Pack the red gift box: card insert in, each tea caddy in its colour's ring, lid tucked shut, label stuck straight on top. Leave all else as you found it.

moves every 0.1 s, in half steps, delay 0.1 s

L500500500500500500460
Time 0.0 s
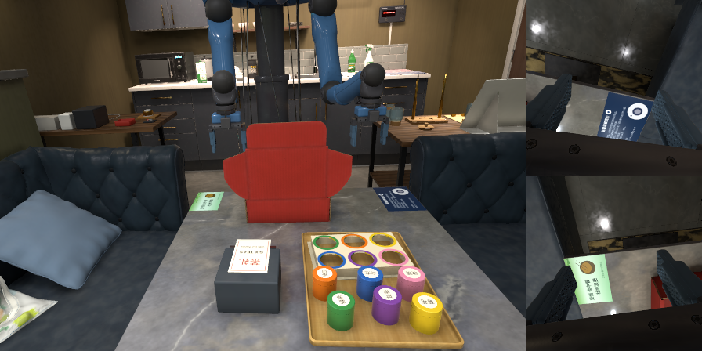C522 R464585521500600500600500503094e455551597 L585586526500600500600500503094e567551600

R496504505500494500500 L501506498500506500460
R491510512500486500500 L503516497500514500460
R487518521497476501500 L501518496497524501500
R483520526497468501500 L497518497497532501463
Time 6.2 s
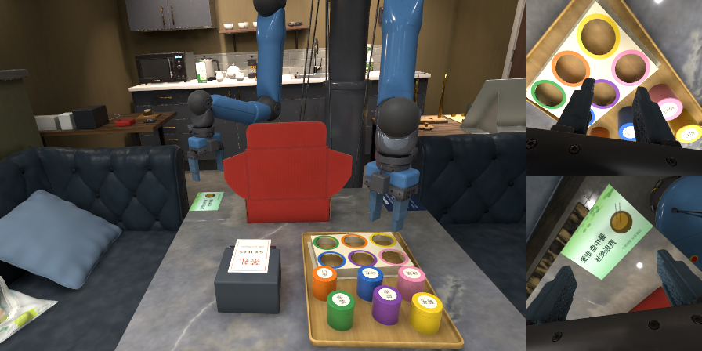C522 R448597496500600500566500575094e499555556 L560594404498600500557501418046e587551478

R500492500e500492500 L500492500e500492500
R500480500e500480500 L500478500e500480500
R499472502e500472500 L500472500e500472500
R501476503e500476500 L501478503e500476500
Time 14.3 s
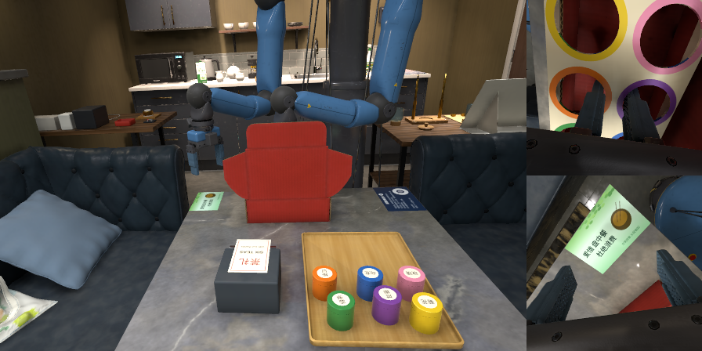C522 R448592496500600500566500575094e499550555 L511595475501600500497500400025e584550502

L502518484
L503522488499500502500
L501522496
L502528501
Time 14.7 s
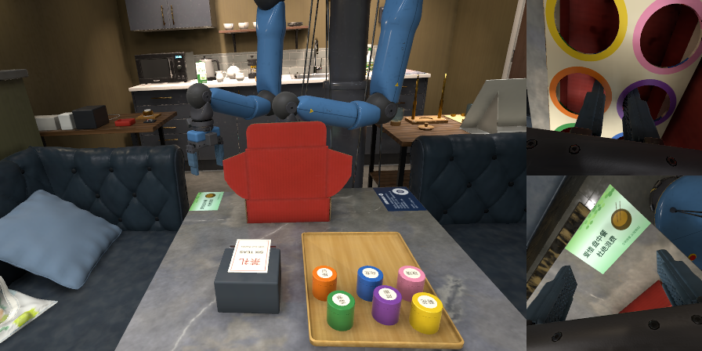C522 R448592496500600500566500575094e499550555 L511598472499600500497500400025e585550501

L500534500
L500540500
L500544500
L500544500
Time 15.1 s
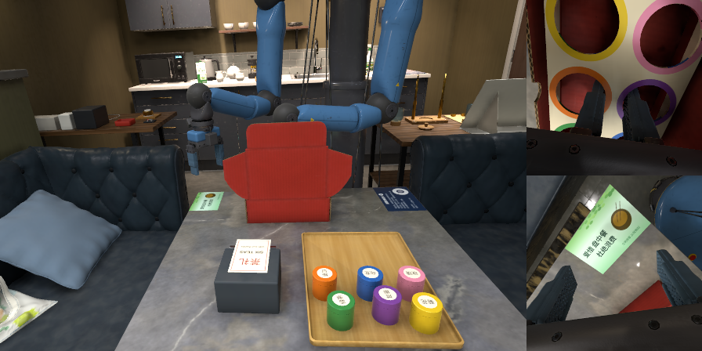C522 R448592496500600500566500575094e499550555 L511607472499600500497500400025e586550502

L500542500
L500534500
L500522500
L500510500
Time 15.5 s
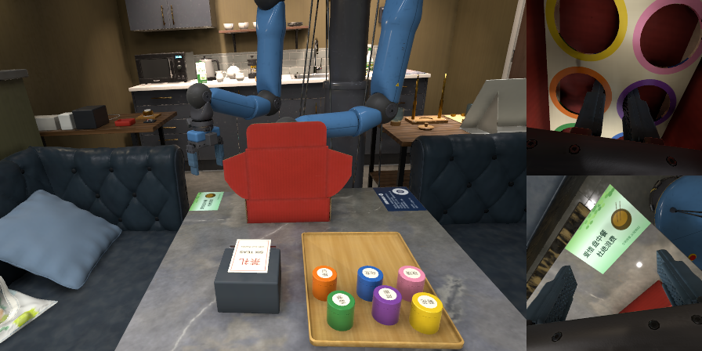C522 R448592496500600500566500575094e499550555 L511616472499600500497500400025e586550502

hold
hold
L500500500500500500531
hold
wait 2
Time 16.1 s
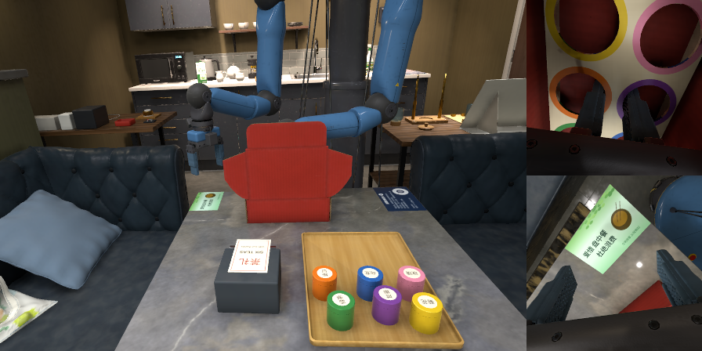C522 R448592496500600500566500575094e499550555 L511617472499600500497500400025e585550502

hold
hold
hold
hold
L499472502
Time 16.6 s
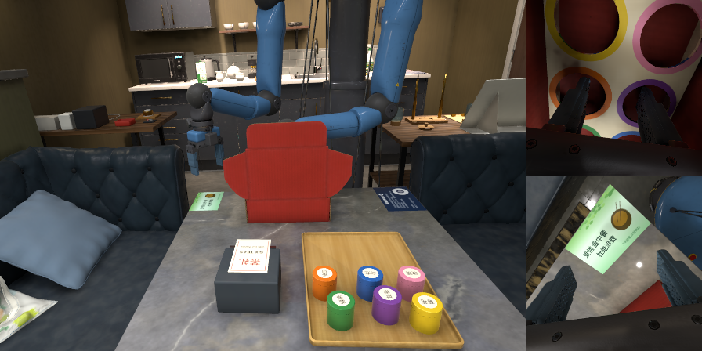C522 R448592496500600500566500575094e499550555 L511617472499600500497500400056e585550502

L502440501
L506420500498494499500
L518416503496488500500
L549434506495480502500
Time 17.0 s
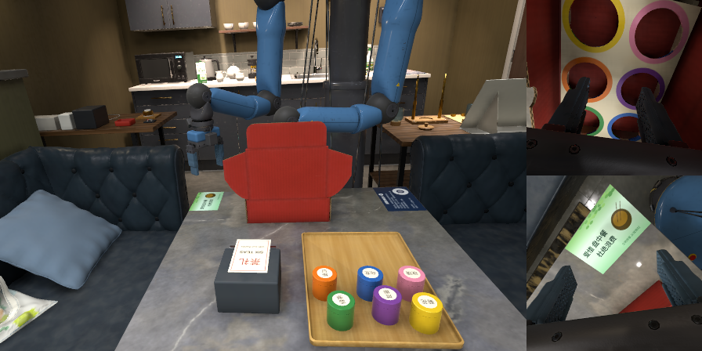C522 R448592496500600500566500575094e499550555 L512606472499600499499499400056e587550502

L582460511494472504500
L601480512495468507500
L608492510498468506500
L608496504498468506500
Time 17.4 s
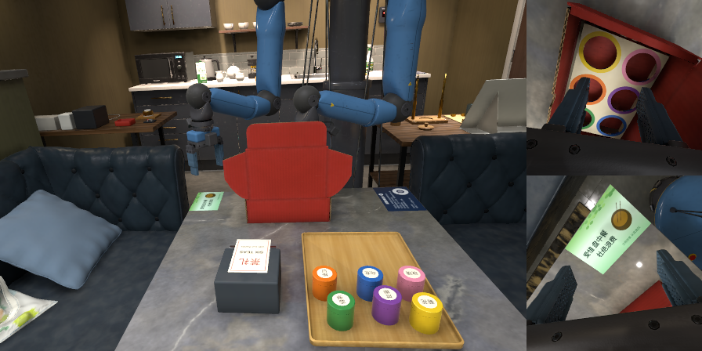C522 R448592496500600500566500575094e499550555 L524595474496600495515496401056e602550508

L605498496498468506500
L602500482497468503500
R500500500 L597502465495468502500
L588500446493468502500
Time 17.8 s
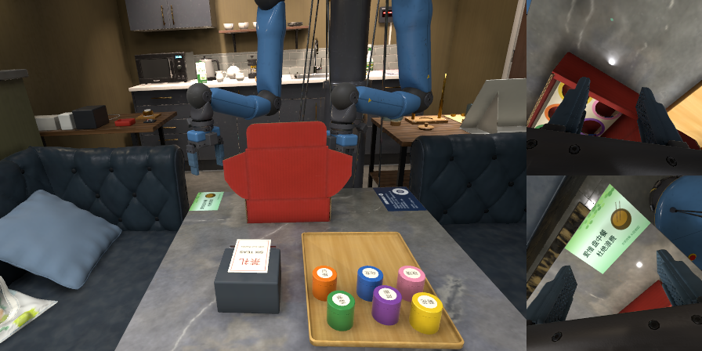C522 R448592496500600500566500575094e499550555 L551594473493599492542495409056e620546522

L576498427493468502500
L560496412492470503500
L547496402494470504500
L533496395497470503500
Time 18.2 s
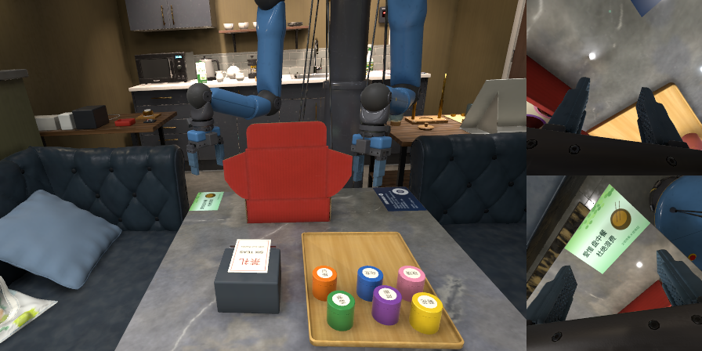C522 R448592496500600500566500575094e499550555 L568594458493599486563493423056e614545534

L517498391497470501500
L493500392497468501500
L475500395497468501500
L460498400499470502500
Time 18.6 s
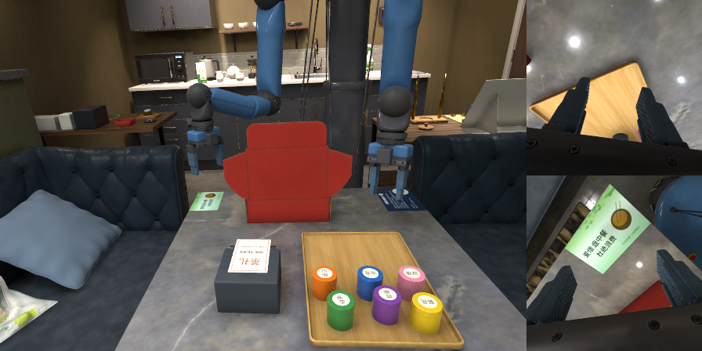C522 R448592496500600500566500575094e499550555 L572594437494598483578494437056e601550519

L451496406499470502500
L449494407497470503500
L449490407497472503500
L453486406496472505500
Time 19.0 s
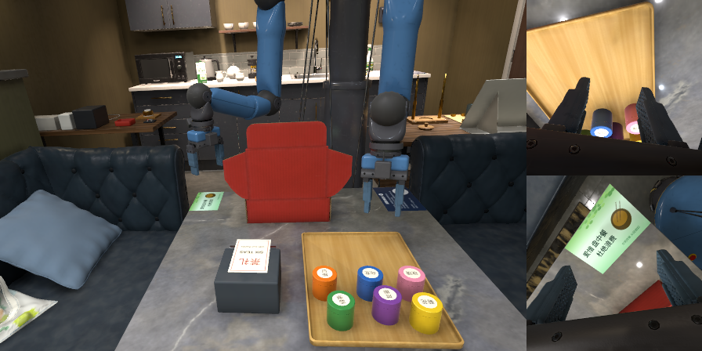C522 R448592496500600500566500575094e499550555 L561593413497598481592495460056e593550497

L456486405496470505500
L459494408496470505500
L463502414495470507500
L477516439496474505500
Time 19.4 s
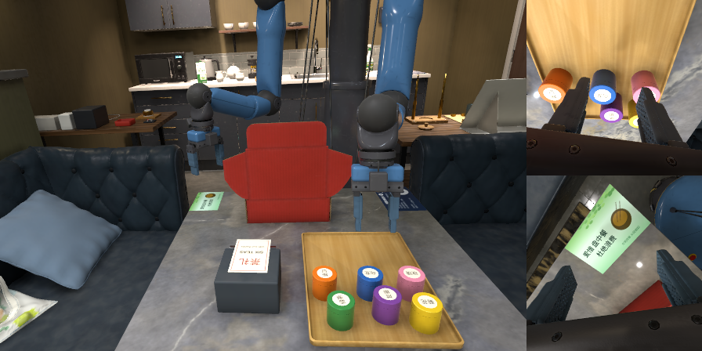C522 R448592496500600500566500575094e499550555 L550591392499598478598497482056e583545477

L489526468497482503500
L496520488499490502500
L501506498499496502500
hold
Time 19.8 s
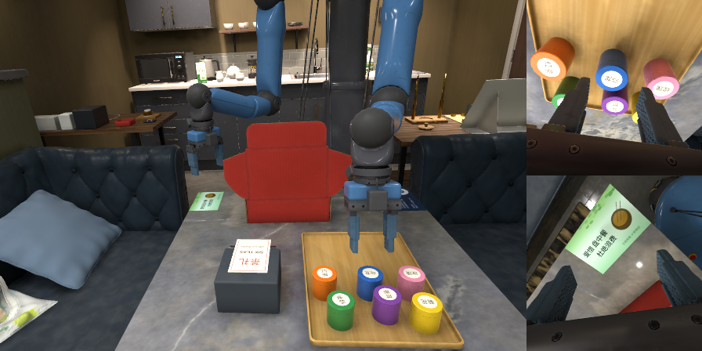C522 R448592496500600500566500575094e499550555 L547595383500597476600499497056e580541469

L501500503
hold
hold
L498516493500502500508
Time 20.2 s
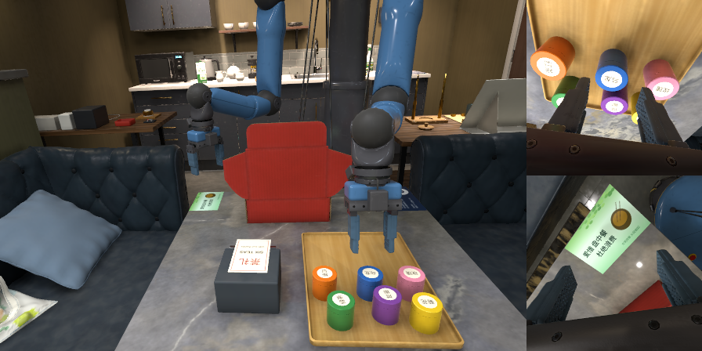C522 R448592496500600500566500575094e499550555 L547596383499597476600500498056e580542470

L498534484
L496542483
L497544486
L498546493
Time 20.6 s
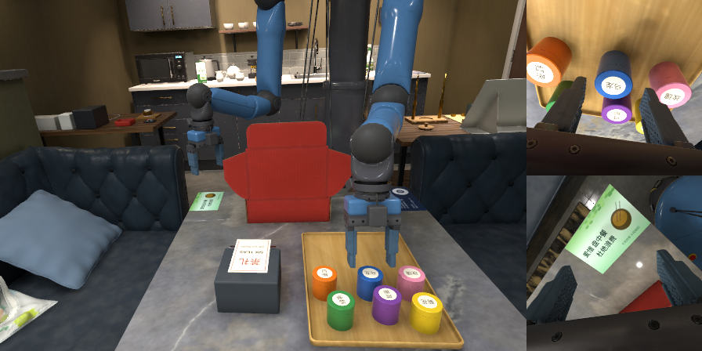C522 R448592496500600500566500575094e499550555 L546603380499597476600500497064e579540467

L499542497
L500524500
hold
hold
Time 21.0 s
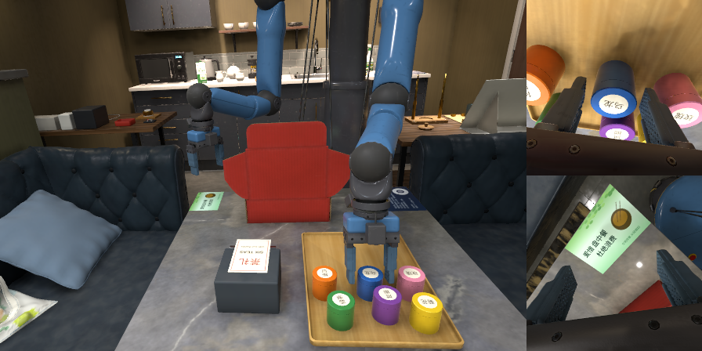C522 R448592496500600500566500575094e499550555 L546610379499597476600500497064e578539465

L499500502
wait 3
L499500502
hold
hold
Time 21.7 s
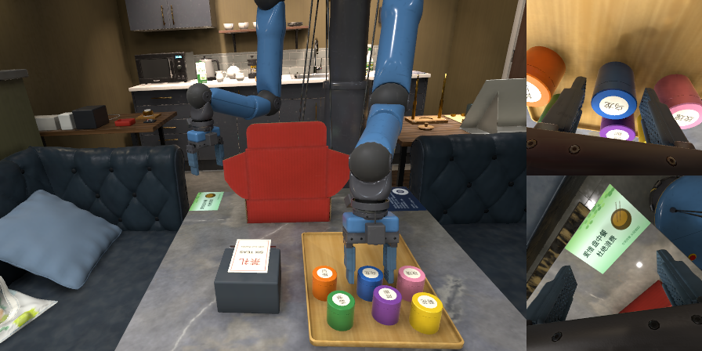C522 R448592496500600500566500575094e499550555 L546611379499597476600500497064e578539465

hold
L500498500500500500481
hold
L500500500
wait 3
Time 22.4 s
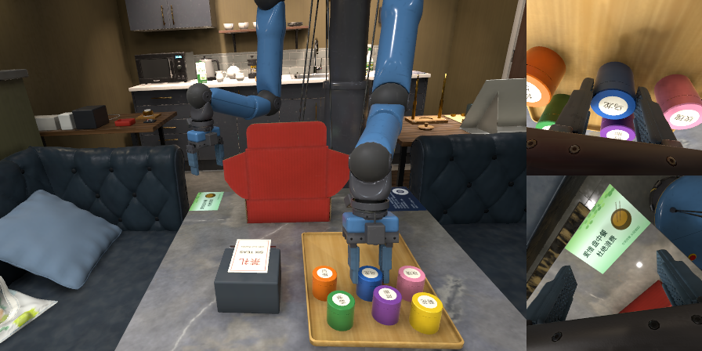C522 R448592496500600500566500575094e499550555 L546611379499597476600500497048e578539465

hold
L500498500500500500496
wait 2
L500500500
L500486500
L500458500
L506436511501500498500
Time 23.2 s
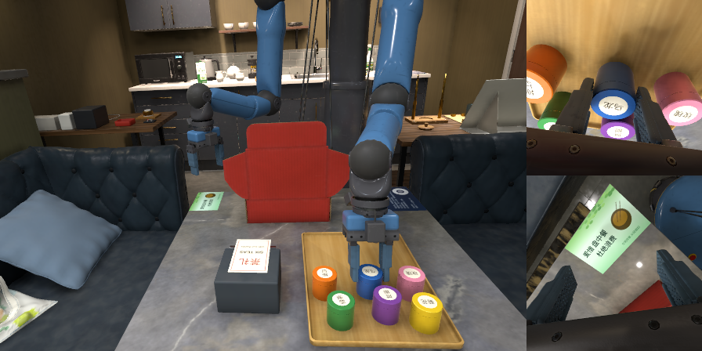C522 R448592496500600500566500575094e499550555 L546608379499597476600500497047e578539466

L515426532500500496500
L525436557500498496500
L533456580501498496500
L539472593503500497500
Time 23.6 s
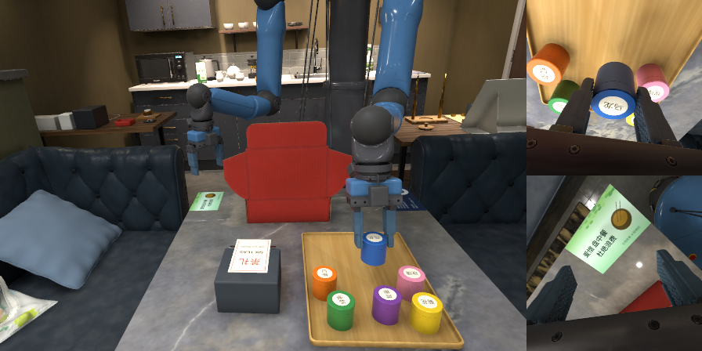C522 R448592496500600500566500575094e499550555 L550594388501597476600498498047e581543473

L539480597504500500500
L541484598
L542486596503498499500
L541484598
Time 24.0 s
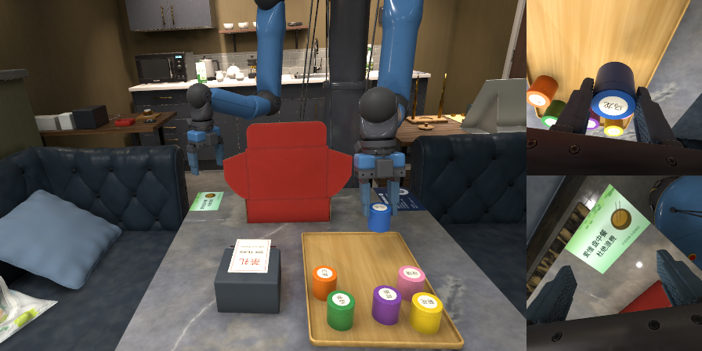C522 R448592496500600500566500575094e499550555 L559589409502597477600498498047e589549491

L539482597501498498500
L537480598
L535480597499500497500
L528480599
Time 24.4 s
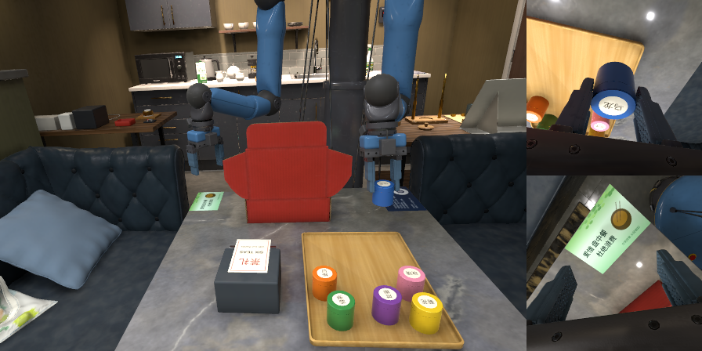C522 R448592496500600500566500575094e499550555 L566585428503597477600497499047e599551510

L516482601
L493486598504502501500
L467494595506506502500
L443504581508506501500
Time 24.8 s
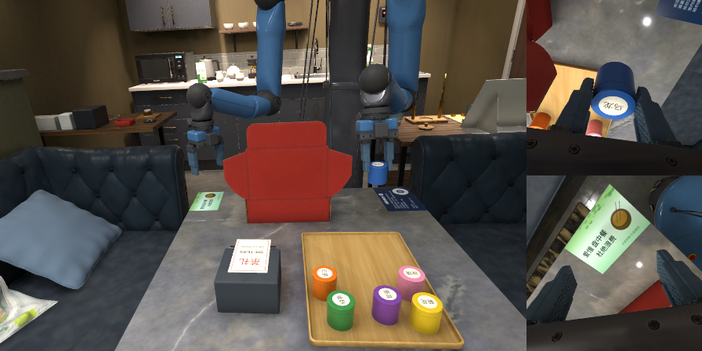C522 R448592496500600500566500575094e499550555 L568581453503597478600496498047e611547527

L420510561507504503500
L404512542
L397512528
L393508516
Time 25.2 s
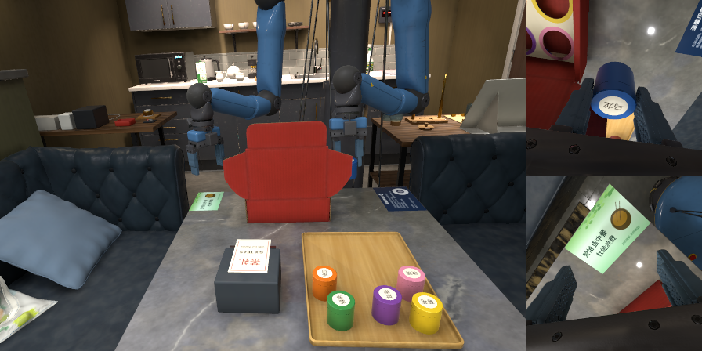C522 R448592496500600500566500575094e499550555 L551583466502598480600497495047e616547519

L392506507499500502500
L392504501497498501500
L393500494497498503500
L393498492499498504500
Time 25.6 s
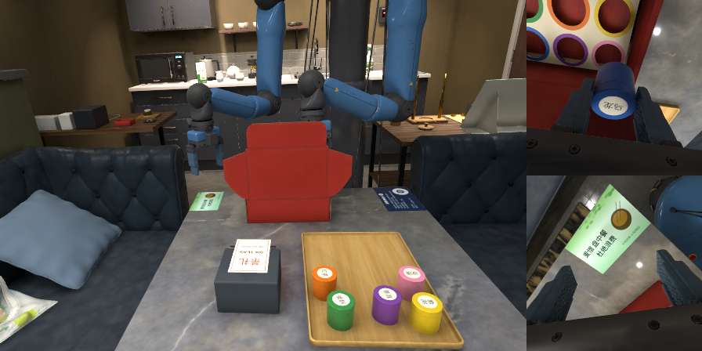C522 R448592496500600500566500575094e499550555 L527584467502598479600497496047e600551507

L394496491499498502500
L397500489499498502500
L400508491499498504500
L419518492497500503500
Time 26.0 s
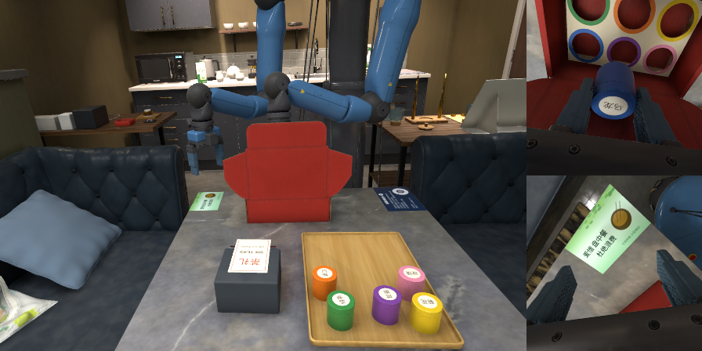C522 R448592496500600500566500575094e499550555 L504585465501598478600499498047e579549501

L449528493495500502500
L476526495
L494512498
L500502500
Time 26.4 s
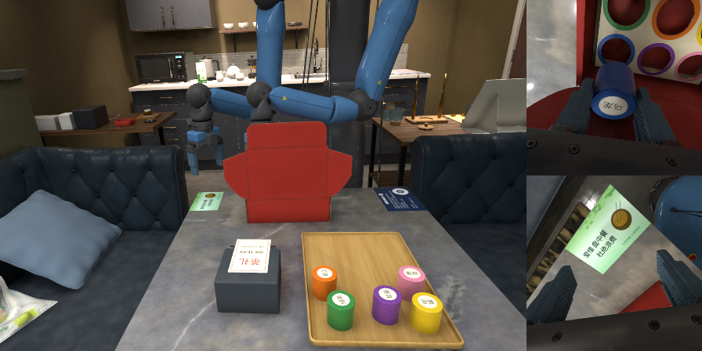C522 R448592496500600500566500575094e499550555 L494590464500597476600499498047e570546499

hold
hold
hold
hold
